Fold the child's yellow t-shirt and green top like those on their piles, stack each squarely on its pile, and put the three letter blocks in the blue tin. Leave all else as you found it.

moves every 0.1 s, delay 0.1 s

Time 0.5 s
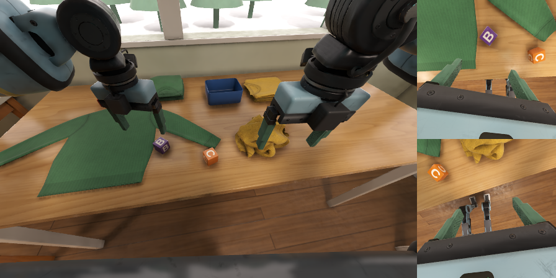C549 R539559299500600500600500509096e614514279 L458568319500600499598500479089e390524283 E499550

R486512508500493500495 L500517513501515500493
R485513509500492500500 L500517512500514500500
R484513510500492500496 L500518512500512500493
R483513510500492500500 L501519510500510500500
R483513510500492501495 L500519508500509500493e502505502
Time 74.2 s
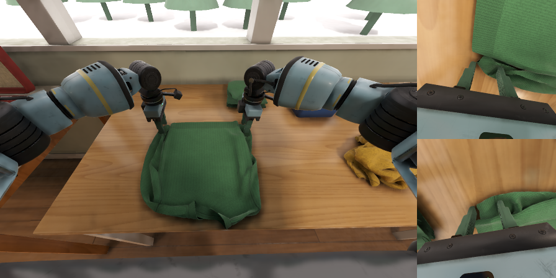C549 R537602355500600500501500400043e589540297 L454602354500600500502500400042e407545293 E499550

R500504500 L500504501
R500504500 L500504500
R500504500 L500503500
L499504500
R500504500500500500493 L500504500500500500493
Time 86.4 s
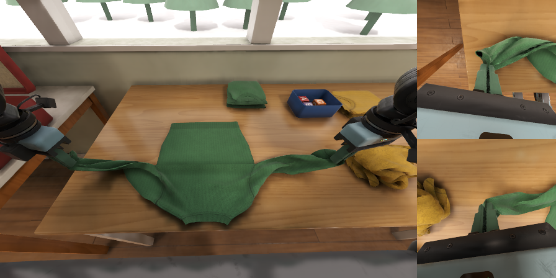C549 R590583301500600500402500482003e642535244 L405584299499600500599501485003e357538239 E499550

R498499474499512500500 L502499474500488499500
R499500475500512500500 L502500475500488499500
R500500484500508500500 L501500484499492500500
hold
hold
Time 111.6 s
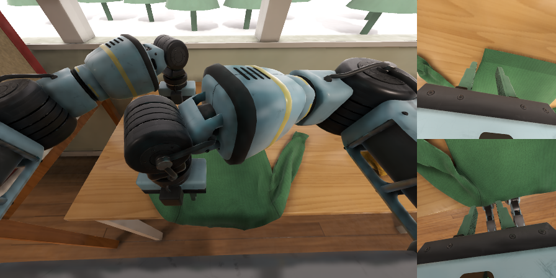C549 R485584279500600500600500501038e559531301 L477586353500600500600500502038e423537298 E499550

hold
R497501500 L500501500
R481507499 L501506501
R465513499500500500497 L501513501500500500496
R464516499 L500518501
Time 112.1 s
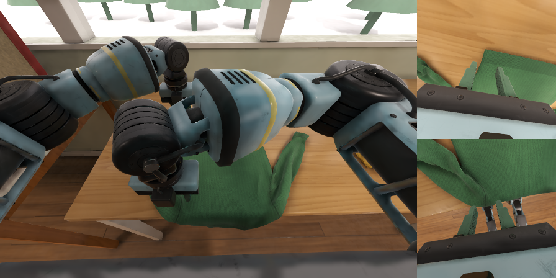C549 R479586278501600500600499501038e555532301 L477588354500600500600500502038e423538298 E499550

R471518499 L501519502
R481520500 L502519502
R488521500 L502520501500500500495
R492524500 L502518502
R495523500 L501515502
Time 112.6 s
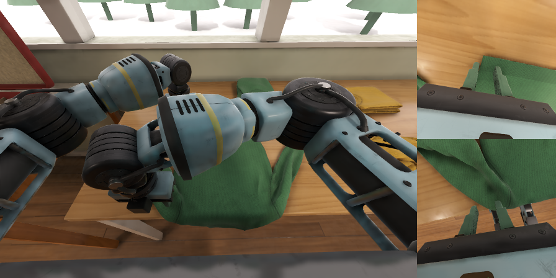C549 R467598278501600500600499501035e542539299 L478600355500600500600500502029e425545298 E499550

R497514500 L501508501
hold
hold
hold
R500500500 L500501500
R500502500 L500502500
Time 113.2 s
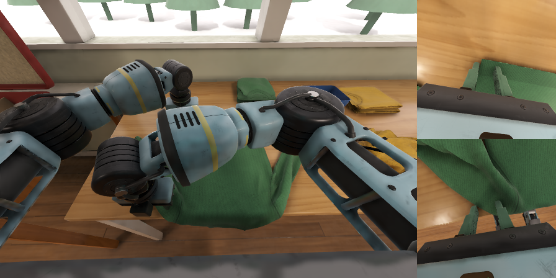C549 R466602278500600500600500501035e541541298 L478602355500600500600500502029e425546298 E499550

R500503500 L500503500
R500503500 L500503500
R500503500 L500503500
R500503500 L500503500
R501503500500499500490 L500503500500500500493
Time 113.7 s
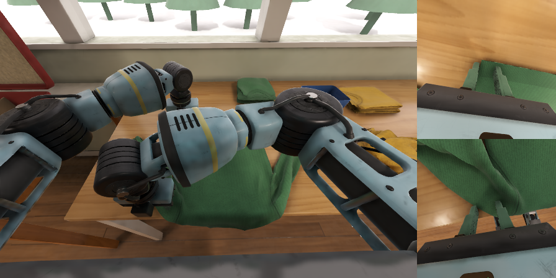C549 R466603278500600500600500501035e541542298 L478603355500600500600500502029e425547298 E499550

R502503500 L501502500
R503503500500500500490 L502502500500500500490
R504503500500500500490 L503503500
R505503500500500500490 L503503500500500501495
R505503500500500501493 L503503500
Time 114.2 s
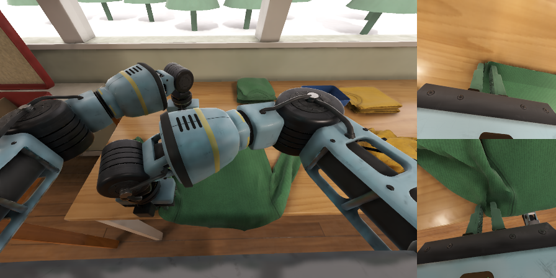C549 R467603278500600500600500502016e542542299 L479604355501600500600499502013e426547298 E499550

R505503500500500500494 L503503500499500500495
R505503500 L504503500
R505503501 L503504501
hold
L502504500
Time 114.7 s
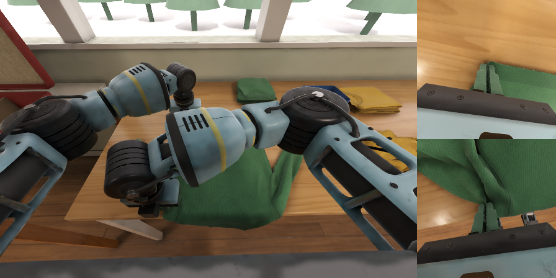C549 R469603278500600500600500502003e544542300 L481604355500600500600500502004e428547298 E499550

hold
hold
hold
R504495501500501501500 L501499500501500501500
R508486501499501503500 L502495500501500502500
R510482500499500504495 L502491501502500503500
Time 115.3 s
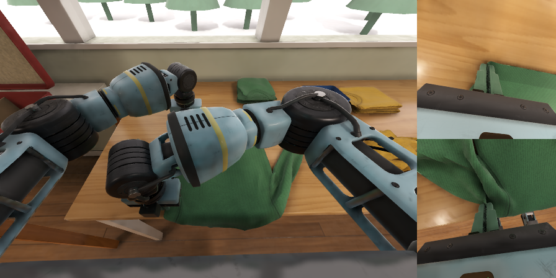C549 R471601278499600500600501502003e547541300 L481603355499600501600501501004e429546298 E499550

R510482500500500504500 L503490501502500504500
R511483500500500504500 L504491500502500504500
R513485500500500504500 L505492500503500504500
R514487501500500505500 L506493500503500505500
R516488501500500506500 L507493500503500505500
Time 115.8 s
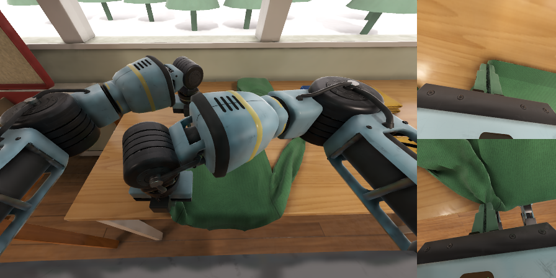C549 R477592278491600500600509502002e558537301 L483598355492600505600508502004e432543299 E499550

R518488500499500507500 L509494501504500506500
R520489500499500508500 L510494501505500507500
R521491500500500508500 L510496500505500507500
R522495500500500508500 L510497500505500507500
R521499500500500508500 L509499500504500507500
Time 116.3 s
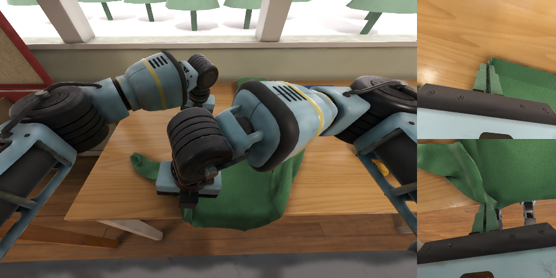C549 R487586278476597500597524501002e577539300 L488595355480597513598519503004e440540299 E499550

R522504501500500508500 L509501501504500506500
R522508501499500507500 L509503500504500506500
R522511500499500507500 L508504500504500507500
R520512499500500507500 L508505500504500507500
R519513500500500507500 L508506500504500506500
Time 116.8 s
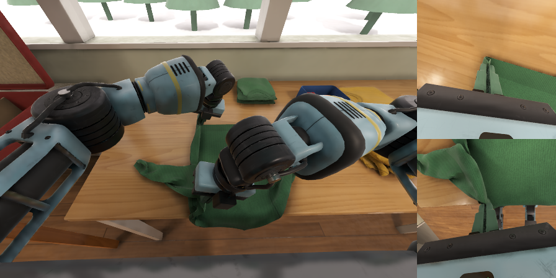C549 R498589279464593499593536501002e594545295 L492596355470593520595530505004e447540298 E499550

R517514501500500507500 L507506500504500505500
R515516500500500506500e529513481 L506506500504500505500
R513517500500500506500e525512481 L505508500504500505500
R510517500500500505500e521510484 L504508500503500505500
R506511500500500503500e512507490 L503506500
